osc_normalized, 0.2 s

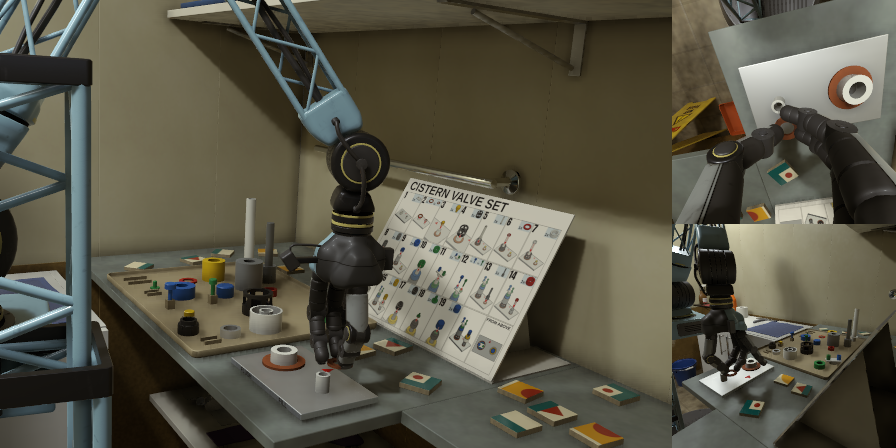R 63 -514 70, 0 0 -100, 100 -9 0, 14, tips 0 -13 175, 30 3 176, 0 24 179, -30 102 174. Base. Camera -818 -86 447, 89 -41 -19, -40 -91 6

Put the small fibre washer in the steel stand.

[-0.012, 0.032, -0.003, 0.000, 0.000, 0.000, 1.00, 0.000, 0.000, 0.000, 0.000, 0.000, 0.000, 0.000, 0.000, 0.000, 0.000, 0.000, 0.000, 0.000, 0.000, 0.000]
